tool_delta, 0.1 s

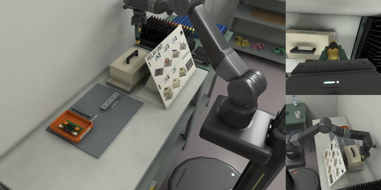R 11 735 1334, 0 100 -1, 38 0 93, 31. Base. Camera 934, 4 68 74, 100 -5 0

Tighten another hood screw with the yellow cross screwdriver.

R499500500500500448490 B500500500
